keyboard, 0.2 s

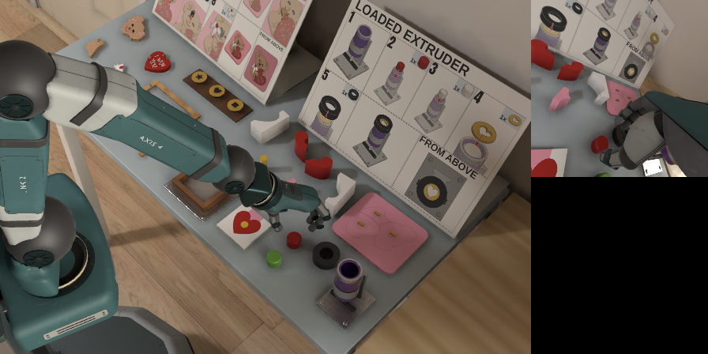R 61 1073 700, 0 100 0, 99 0 17, 46, tips 15 16 125, 21 77 125, 4 77 125. Base. Camera 1140, 0 80 60, 100 -1 0

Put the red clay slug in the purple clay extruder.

> f15 x1
